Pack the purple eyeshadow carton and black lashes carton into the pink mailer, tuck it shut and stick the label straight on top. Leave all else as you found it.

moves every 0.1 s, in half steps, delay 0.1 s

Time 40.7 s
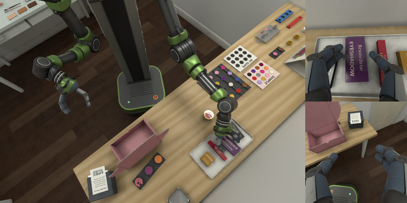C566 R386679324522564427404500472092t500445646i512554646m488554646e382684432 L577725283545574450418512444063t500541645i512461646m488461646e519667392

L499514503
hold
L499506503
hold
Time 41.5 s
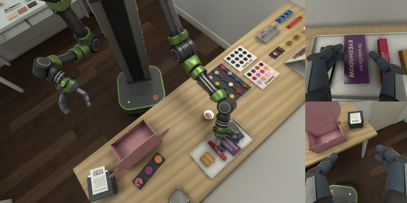C566 R386679324522564427404500472092t500445646i512554646m488554646e382684432 L577727283545574450418512444063t500541645i512461646m488461646e519666391

Lt500500501
hold
Lt500495500i500505500m500505500
L499500503
Lt500495500i500505500m500505500
L499500503t500495500i500505500m500505500
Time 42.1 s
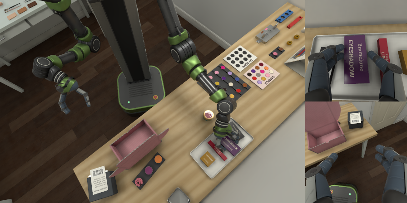C566 R386679324522564427404500472092t500445646i512554646m488554646e382684432 L576727283545574450418512444056t500537645i512465646m488464647e519666391

Lt500498500i500501500m500501500
Lt500495499i500503500m500504500
Lt500492498i500505499m500506499
Lt500492498m500507499
Lt500491499i500505499m500509499
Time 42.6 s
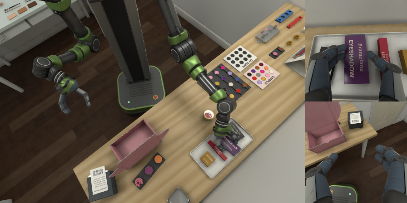C566 R386679324522564427404500472092t500445646i512554646m488554646e382684432 L576727283545574450418512444049t500534645i512470646m488466647e519666391

Li500504499m500510498
Li500503500
L498494501t500493499m500509499
L498488501t500494499i500500501m500508499
L488466515t500495499i500499500
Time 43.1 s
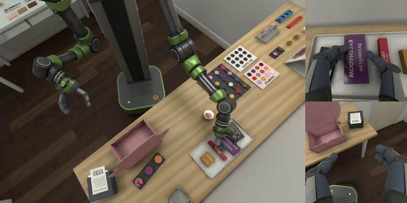C566 R386679324522564427404500472092t500445646i512554646m488554646e382684432 L576727283545574450418512444046t500532645i512474645m488465647e519666391

L468438539t500496499i500498500m500507499
L447424566t500497500i500498500
L433422585i500498500
L424434593m500508499
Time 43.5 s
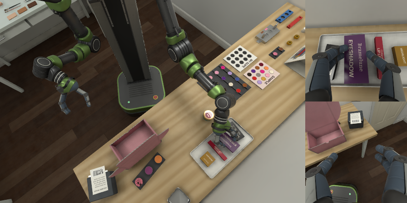C566 R386679324522564427404500472092t500445646i512554646m488554646e382684432 L573720288544574450418512445047t500533645i512473646m488465647e514672398

L417450597t500495499
L410466597500502500500i500501500m500508499
L403476594t500494499m500509499
L394480588
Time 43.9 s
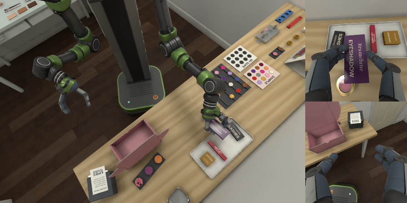C566 R386679324522564427404500472092t500445646i512554646m488554646e382684432 L559711303545574450418512445047t500533645i512472646m488465647e503680413

L388482582
L384482571t500495499m500508499
L378482558500502500500m500507499
L373484542t500496499
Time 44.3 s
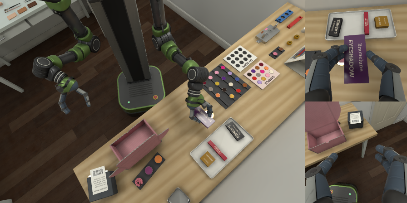C566 R386679324522564427404500472092t500445646i512554646m488554646e382684432 L541708317544574450417512445047t500533645i512473646m488465647e492684429

L370486530
L366486516
L365488502498502501500m500508498
L366490490t500495499
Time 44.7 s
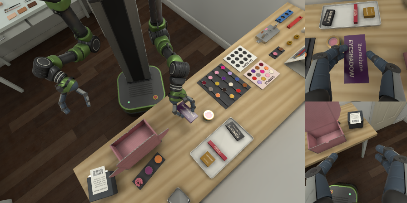C566 R386679324522564427404500472092t500445646i512554646m488554646e382684431 L520705323544574449417513446047t500533645i512473646m488465647e487685441

L366492478
L370492466501502502500t500494499m500509499
L374492454
L382494440i500501500
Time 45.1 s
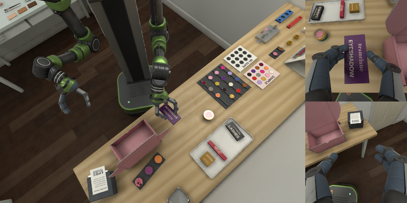C566 R386679324522564427404500472092t500445646i512554646m488554646e382684431 L497704320544574449417512446047t500533645i512473646m488466646e488685440

L388496426498502501500
L394500418
L397504411498504501500
L403506410t500495500i500499500m500508499
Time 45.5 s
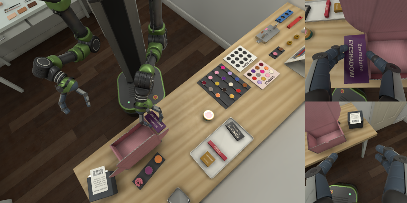C566 R386679324522564427404500472092t500445646i512554646m488554646e382684431 L478704308544574449416512447047t500533645i512473646m488466647e486684427

L408508409
L420506421m500507499
L434506435
L449504449t500496499
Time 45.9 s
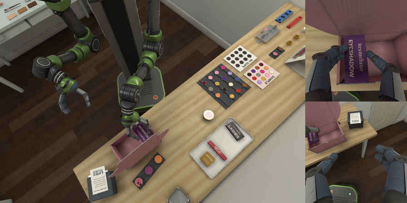C566 R386679324522564427404500472092t500445646i512554646m488554646e382684432 L463705293543574448416512447047t500533646i512473646m488465647e479680411

L458504456i500499500
L468502468
Lm500508499
Lt500495499
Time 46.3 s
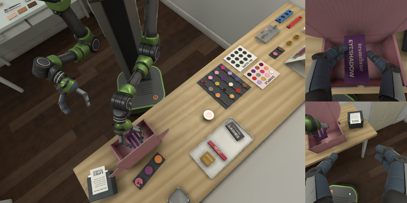C566 R386679324522564427404500472092t500445646i512554646m488554646e382684432 L455706284543574448416512448048t500533645i512472646m488465647e475677403

Lt500494499i500501500m500509498
hold
hold
Lm500508499
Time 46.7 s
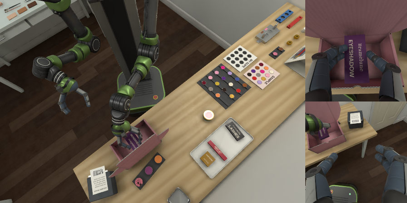C566 R386679324522564427404500472092t500445646i512554646m488554646e382684432 L454706284542574448416512448047t500533645i512473646m488466646e474676402

hold
L504498502
hold
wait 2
L501506502
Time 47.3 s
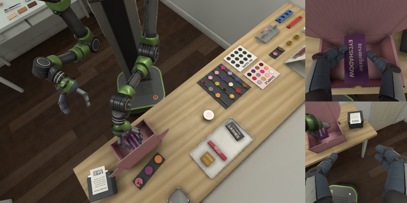C566 R386679324522564427404500472092t500445646i512554646m488554646e382684432 L454706283542574448415512448047t500533645i512473646m488465647e475677402

L503540501500502500500t500496500m500508499
L504576500
L506596499
L506592499t500495499i500499500
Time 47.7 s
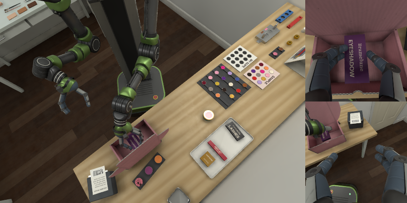C566 R386679324522564427404500472092t500445646i512554646m488554646e382684432 L454714283542574448415512448047t500534646i512473646m488466647e475677402

L504574500500500500500m500507499
L503554501
L501530502
hold
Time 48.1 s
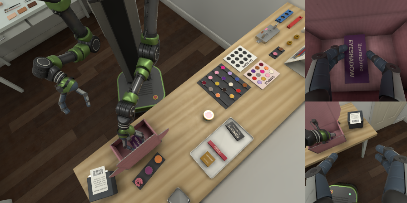C566 R386679324522564427404500472092t500445646i512554646m488554646e382684432 L455727283542574448415512448047t500533646i512472646m488466647e475677402

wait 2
Lt500496499m500506499
L501498502t500499500m500502500
Lt500501500i500499500m500499500
Lt500502500i500498500m500498500
Lt500503500i500496500m500497500
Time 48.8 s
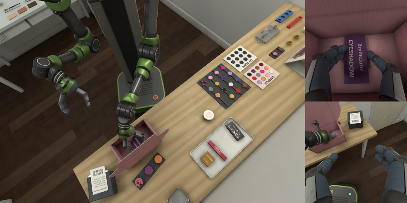C566 R386679324522564427404500472092t500445646i512554646m488554646e382684432 L455728283542574448415512448050t500534646i512472646m488464647e475677402

Lt500504500i500495500m500496500
Lt500505500i500492501m500496500
Li500493501m500499500
Lt500502500
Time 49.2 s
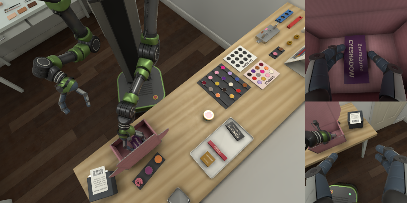C566 R386679324522564427404500472092t500445646i512554646m488554646e382684432 L455727283542574448415512448059t500539646i512465646m488460647e475677402

Lt500501500i500497500
L501496502
L501484502t500501500
L503464505
L517434520500502500500
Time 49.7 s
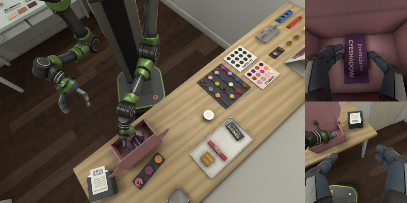C566 R386679324522564427404500472092t500445646i512554646m488554646e382684432 L455727283542574448415512448062t500540645i512461647m488461647e475677402

L536408539
L554394556500504500500
L566396567
L578414576502504499500
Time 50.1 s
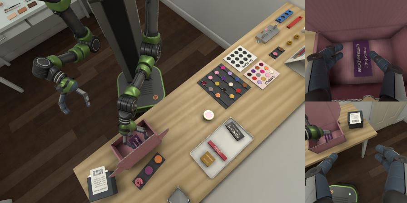C566 R386679324522564427404500472092t500445646i512554646m488554646e382684432 L459714287541574447414512450062t500540645i512461647m488461647e478679408

L591436582501504497500
L601460586
L609478587499504498500
L612492585
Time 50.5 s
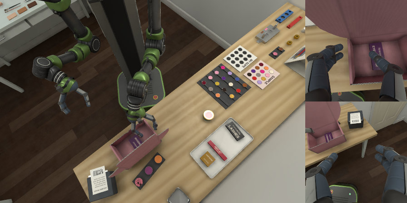C566 R386679324522564427404500472092t500445646i512554646m488554646e382684432 L473702300540574446413512452062t500540645i512461647m488461647e484683420

L617500585502504499500
L620506578
L622508574502502499500
L623510569500502500500
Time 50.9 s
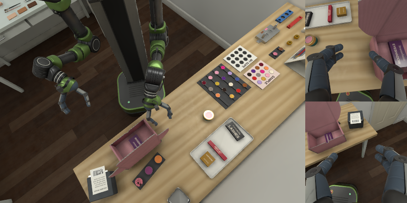C566 R386679324522564427404500472092t500445646i512554646m488554646e382684431 L493701314539574446412513454062t500540645i512461647m488461647e488685434

L626510565500504500500
L629512559
L632512552501504497500
L634512541
